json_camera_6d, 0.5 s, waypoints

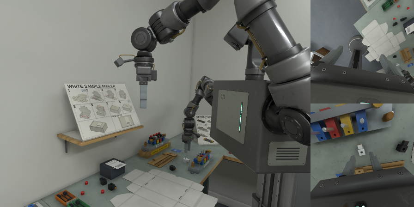R 241 349 1360, -3 99 12, -55 8 -83, 41. L -43 -4 635, -3 99 12, -8 -12 99, 110. Camera 605, 3 -99 -12
{"right": {"position": [0.241, 0.349, 1.360], "rotation": [0.837, 0.092, -0.539, -0.546, 0.079, -0.834], "gripper": 0.041}, "left": {"position": [-0.043, -0.004, 0.635], "rotation": [-0.996, -0.020, -0.084, -0.081, -0.122, 0.989], "gripper": 0.110}}

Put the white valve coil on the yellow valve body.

{"right": {"position": [0.232, 0.391, 1.378], "rotation": [0.851, 0.095, -0.517, -0.524, 0.086, -0.847], "gripper": 0.041}, "left": {"position": [-0.043, -0.004, 0.634], "rotation": [-0.996, -0.020, -0.086, -0.083, -0.122, 0.989], "gripper": 0.110}}
